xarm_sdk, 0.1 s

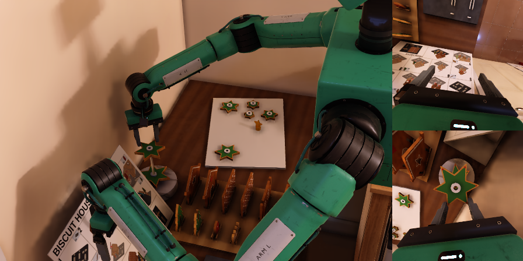R 703 -139 178, -1 0 -100, 81 59 0, 50. L 584 326 272, 0 0 -100, 0 100 0, 110. Base. Camera 60 1071 1329, 28 -72 -64, -95 -32 -6
right.set_servo_cartesian([702.8, -139.5, 178.4, -179.8, -0.4, 126.1])
right.set_gripper_position(383)
left.set_servo_cartesian([583.7, 325.5, 271.6, 180.0, -0.1, -180.0])
left.set_gripper_position(850)
base.move(0.0, 0.0, 0.0)

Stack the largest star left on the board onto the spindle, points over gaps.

right.set_servo_cartesian([703.2, -139.4, 166.3, -179.9, -0.4, 126.1])
right.set_gripper_position(340)
left.set_servo_cartesian([583.6, 325.6, 271.6, 180.0, -0.1, -180.0])
base.move(0.0, -0.1, 0.0)
